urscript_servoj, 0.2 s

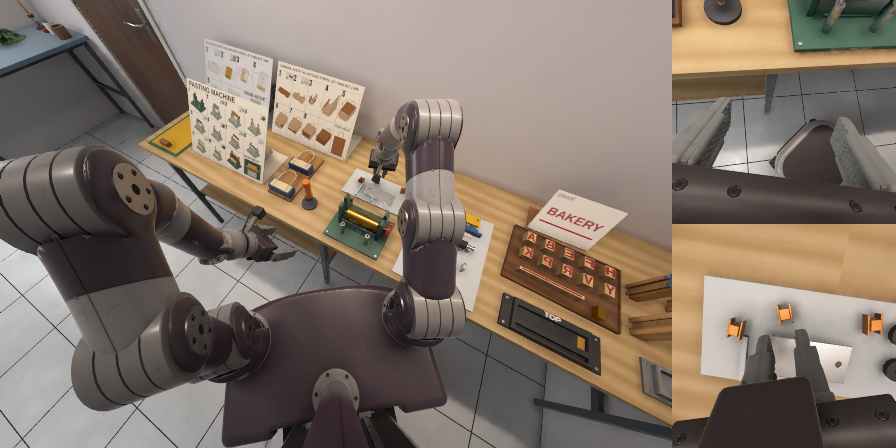R joints 7 52 -7 94 -10 23 21, 589 -268 90, 29 -10 -95, -34 -94 0, 22. L joints 10 -5 42 134 105 35 15, 326 110 131, 36 -50 -79, -80 -60 1, 94. Torso joints 689. Base. Camera 9 -10 741, 50 -7 -86, -15 -99 0
servoj([0.1200, 0.9144, -0.1140, 1.6367, -0.1735, 0.3994, 0.3738]) # right
rq_move(195) # right
servoj([0.1740, -0.0916, 0.7304, 2.3413, 1.8241, 0.6062, 0.2698]) # left
rq_move(0) # left
set_torso([0.689])
set_base([0.000, 0.000, 0.0000])

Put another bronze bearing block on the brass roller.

servoj([0.1199, 0.9148, -0.1115, 1.6387, -0.1788, 0.3895, 0.3794]) # right
servoj([0.1736, -0.0901, 0.7297, 2.3403, 1.8235, 0.6059, 0.2710]) # left
set_base([0.000, 0.000, 0.0005])
